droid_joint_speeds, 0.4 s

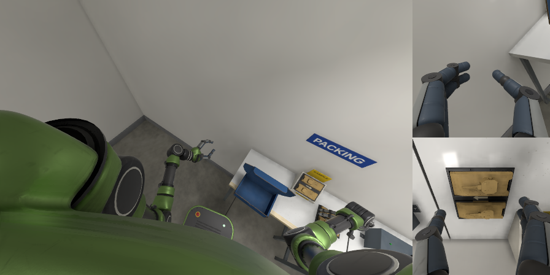R joints 51 13 70 -31 -55 -118, 378 -652 58, 10 -2 -99, 17 99 0, 126, tips 0 -75 145, 12 74 147, -12 74 147. L joints 17 -14 101 55 -84 -33, 500 140 200, 81 -57 -15, -49 -50 -71, 40, tips 0 29 146, 12 -28 146, -12 -28 146. Torso joints 812. Base. Camera 97 23 964, 50 19 -84, 35 -94 0

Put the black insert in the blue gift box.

[0.01, 0.08, -0.32, -0.06, 0.20, 0.14, 0.00, 0.000, 0.000, 0.000, 0.000, 0.000, 0.000, 0.000, 0.000, 0.000, 0.00, 0.00, 0.00, 0.00, 0.00, 0.00, 0.68, 0.000, 0.000, 0.000, 0.000, 0.000, 0.000, 0.000, 0.000, 0.000, 0.000, 0.000, 0.000, 0.000]
